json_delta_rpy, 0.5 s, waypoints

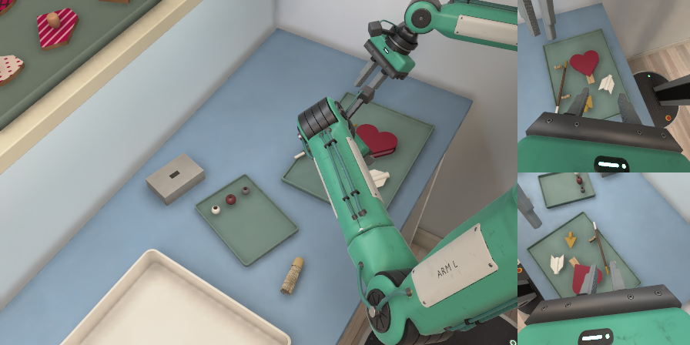R 506 -254 164, 35 41 -84, 87 -47 13, 23. L 428 -84 159, -18 -56 -81, -89 44 -11, 56. Base. Camera 176 633 1033, 36 -50 -79, -83 -55 -3

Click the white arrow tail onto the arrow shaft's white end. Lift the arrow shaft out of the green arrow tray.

{"right": {"position": {"x": 40.4, "y": 53.8, "z": -93.1}, "rotation": {"roll": -4.3, "pitch": 10.3, "yaw": 5.6}}, "left": {"position": {"x": -17.2, "y": -34.0, "z": -87.6}, "rotation": {"roll": 12.1, "pitch": 0.8, "yaw": -9.8}}, "base": {"forward": 0.1, "left": -0.1, "turn_left": 0.0}}
